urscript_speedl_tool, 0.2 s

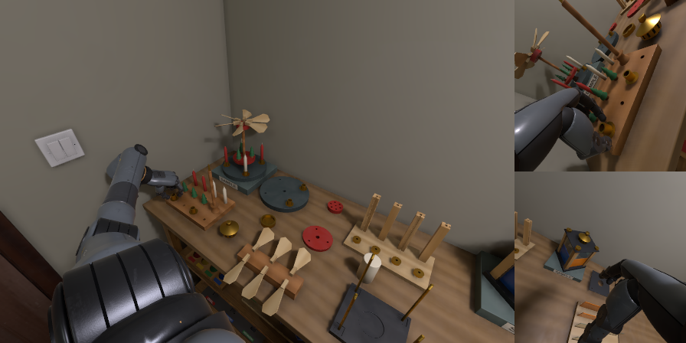R 554 322 0, 0 100 0, 81 0 59, 96, tips 17 -13 122, 29 106 123, 6 107 125, -18 107 121. L -330 606 681, -2 97 26, -90 10 -42, 15, tips 17 -25 123, 25 -68 125, 6 -44 75, -13 -40 67. Base. Head 54 36. Camera 1471, 0 59 81, 100 0 0

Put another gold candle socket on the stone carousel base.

speedl(in_tool([0.000, 0.000, 0.000, 0.00, 0.00, 0.00]), a=5) # right
rq_move(0) # right
set_thumb([0.000, 0.000, 0.000]) # right
set_index([0.000, 0.000, 0.000]) # right
set_middle([0.000, 0.000, 0.000]) # right
set_ring([0.000, 0.000, 0.000]) # right
speedl(in_tool([0.000, 0.000, 0.000, 0.00, 0.00, 0.00]), a=5) # left
rq_move(225) # left
set_thumb([0.004, -0.018, 0.000]) # left
set_index([0.003, 0.022, 0.000]) # left
set_middle([0.000, 0.000, 0.000]) # left
set_ring([0.000, 0.000, 0.000]) # left
set_base([0.000, 0.000, 0.00])
set_head([0.00, 0.00])
